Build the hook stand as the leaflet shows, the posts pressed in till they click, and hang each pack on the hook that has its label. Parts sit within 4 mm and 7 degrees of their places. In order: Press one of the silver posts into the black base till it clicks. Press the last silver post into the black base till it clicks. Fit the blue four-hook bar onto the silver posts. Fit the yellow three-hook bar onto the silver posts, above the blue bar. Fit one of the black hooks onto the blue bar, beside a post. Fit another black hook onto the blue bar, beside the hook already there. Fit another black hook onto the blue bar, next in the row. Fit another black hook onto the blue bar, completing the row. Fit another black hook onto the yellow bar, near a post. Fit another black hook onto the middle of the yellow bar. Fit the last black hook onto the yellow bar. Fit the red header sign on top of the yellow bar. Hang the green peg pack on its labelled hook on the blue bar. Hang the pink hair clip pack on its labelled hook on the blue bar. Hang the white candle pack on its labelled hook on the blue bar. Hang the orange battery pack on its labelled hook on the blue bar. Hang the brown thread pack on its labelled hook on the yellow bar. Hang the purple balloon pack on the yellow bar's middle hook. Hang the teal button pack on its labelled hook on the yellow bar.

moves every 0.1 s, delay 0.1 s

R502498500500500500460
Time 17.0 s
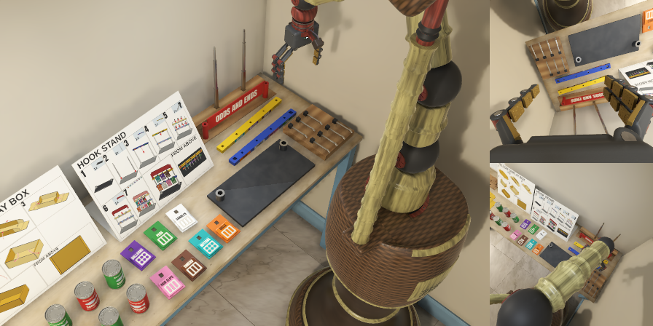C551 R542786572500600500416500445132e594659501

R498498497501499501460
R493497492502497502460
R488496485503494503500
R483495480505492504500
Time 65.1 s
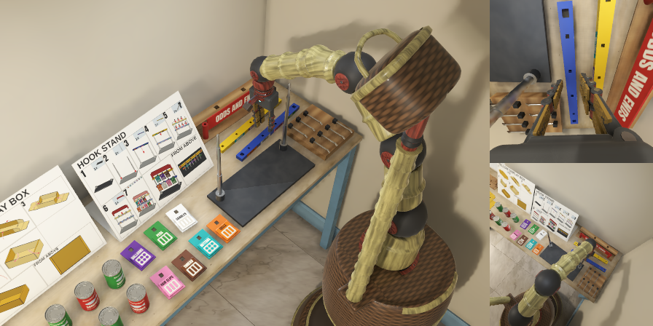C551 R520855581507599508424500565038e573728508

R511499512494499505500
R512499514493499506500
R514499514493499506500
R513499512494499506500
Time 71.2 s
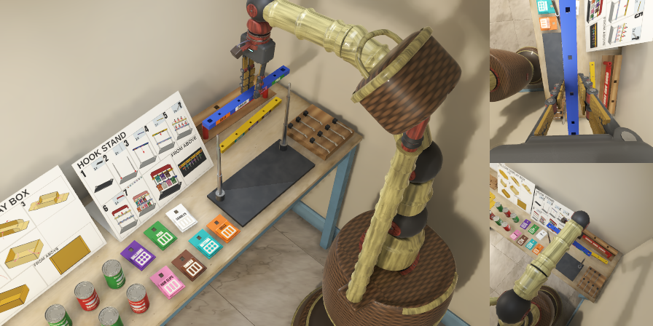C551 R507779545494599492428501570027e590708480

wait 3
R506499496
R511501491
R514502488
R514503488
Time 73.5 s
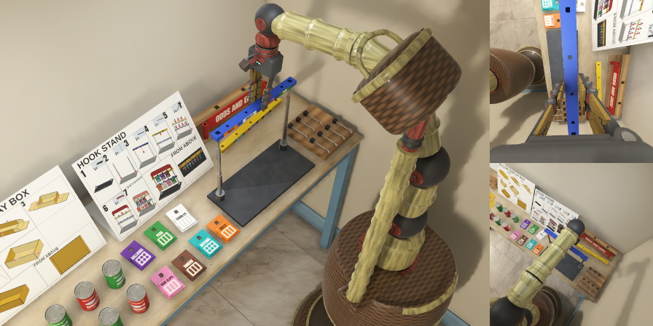C551 R512786539494599492428501570027e595706475

R502504500
R502503499
R502503499
R502504500
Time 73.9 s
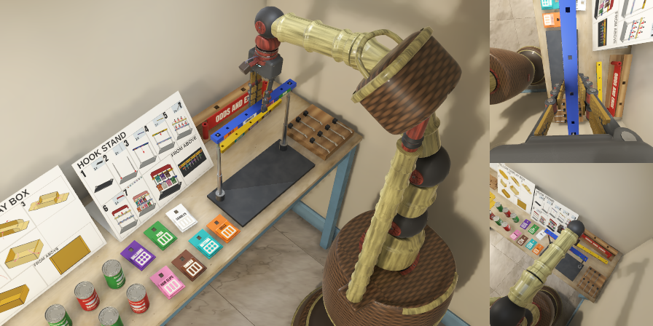C551 R513789539494599492428501570027e595707475

R501504500
R501504500
R501504499
R502503499
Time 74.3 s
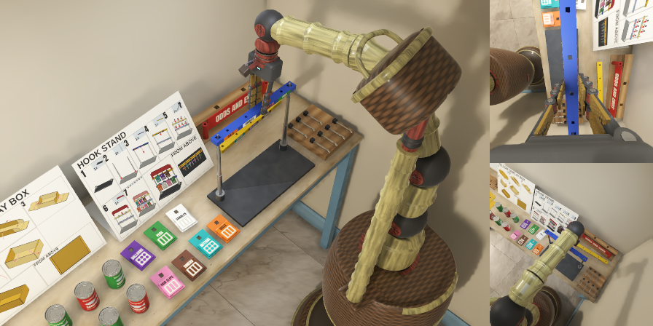C551 R512791539494599492428501570027e594707475

R502503500
hold
hold
hold
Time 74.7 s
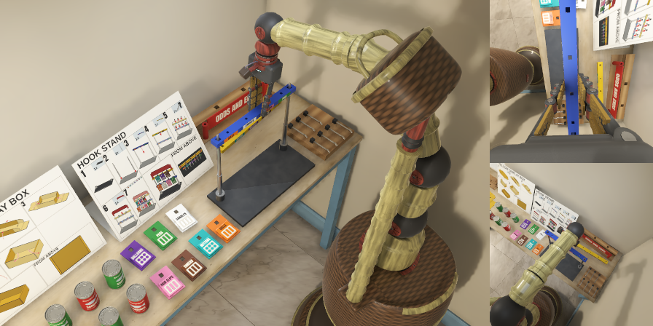C551 R513793540494599492428501570027e594707475

R502498499501500501500
R503500499502500503500
R504502498503501506500
R504502499504501507500
R504502499504500507500
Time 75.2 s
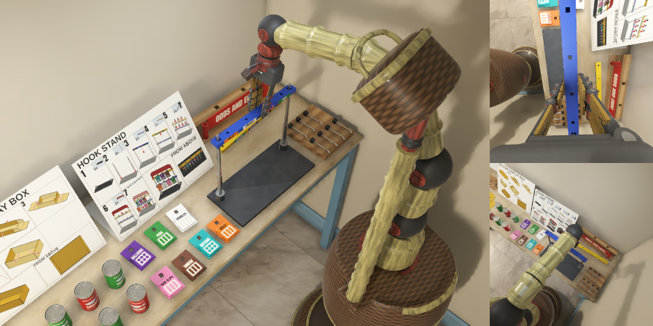C551 R513793539489599495429496570027e597706473

R503503499504500507500
R503504499502500505500
R503504499
R503504499
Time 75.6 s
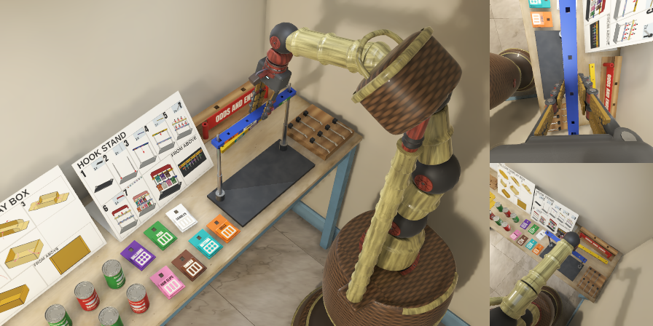C551 R514795539480598500430485570027e602706468

R502504499499500500500
R502502498
R501501498
R501502497
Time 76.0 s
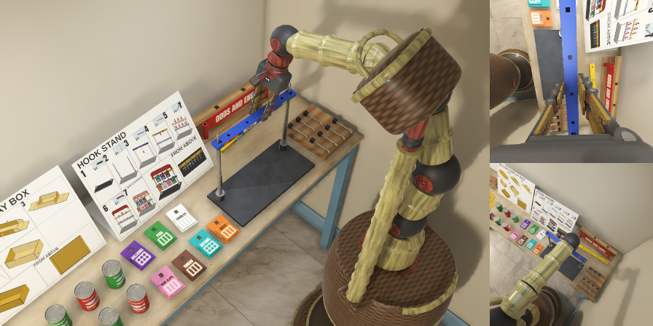C551 R514797539480598500430485570027e602706468

R500502496499500500500
R501502497
R501502498500500499500
R502503498501500499500
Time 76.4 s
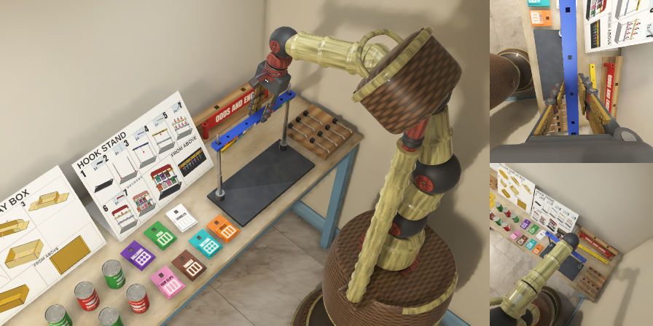C551 R513798539480598501430485569027e602706468

R502503499501500498500
hold
R503502499
R503501500499500498500
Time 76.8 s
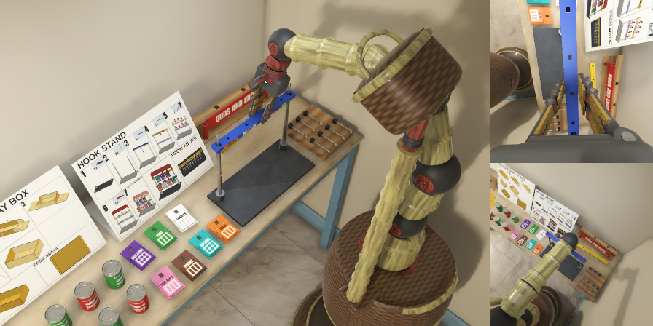C551 R513799539482598502429485569027e602706468

R502500500496500495500
R501500501494500493500
R500501501493500492500
R500502500494500494500
